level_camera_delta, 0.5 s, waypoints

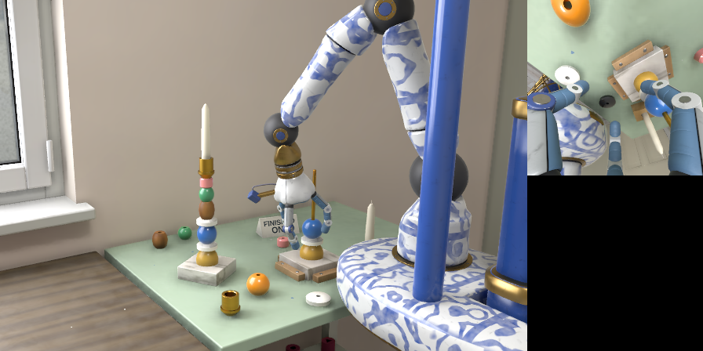R 96 487 1337, 22 96 14, 41 -23 89, 81, tips 0 -49 146, 42 24 146, -42 24 147. Base. Camera 613, 0 26 97, 100 -1 0

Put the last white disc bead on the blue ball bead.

R523532429455453507501t500500500i500500500m500500500 B500500500
